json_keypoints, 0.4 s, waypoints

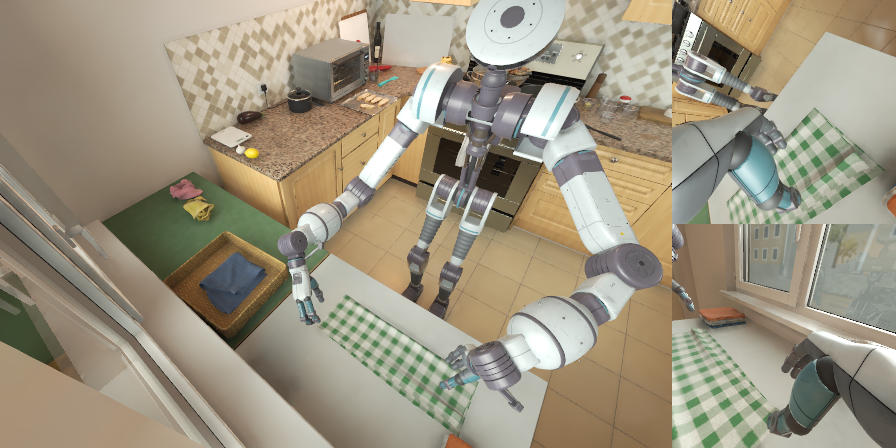R 797 -180 878, -6 43 -90, 87 47 17, 72, tips 21 12 153, 29 104 154, 6 104 154. L 725 282 885, 34 -36 -87, 93 1 36, 72, tips 21 -12 154, 30 -104 155, 6 -105 154. Base. Camera 1164 235 1859, -54 -45 -71, -61 79 -4
{"right": {"points": [803.8, -232.6, 986.0, 757.1, -201.9, 870.3, 836.8, -159.1, 885.9], "thumb": [21.4, 12.1, 153.3], "index": [29.5, 104.2, 154.3], "middle": [6.0, 104.3, 154.5]}, "left": {"points": [683.6, 325.1, 988.8, 767.5, 282.1, 901.4, 681.6, 281.1, 868.0], "thumb": [21.3, -11.9, 153.5], "index": [29.5, -104.0, 154.7], "middle": [5.7, -104.8, 154.4]}, "base": [0.0, 0.0, 0.000]}

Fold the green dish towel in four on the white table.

{"right": {"points": [796.0, -166.7, 989.1, 760.5, -155.5, 866.1, 825.6, -94.1, 887.3], "thumb": [21.5, 11.7, 153.3], "index": [29.4, 104.3, 154.2], "middle": [6.0, 104.4, 154.5]}, "left": {"points": [667.0, 273.0, 992.6, 748.7, 262.4, 893.9, 667.2, 224.7, 873.5], "thumb": [21.5, -11.5, 153.5], "index": [29.5, -103.8, 154.7], "middle": [5.7, -104.4, 153.7]}, "base": [0.1, -0.3, 0.000]}
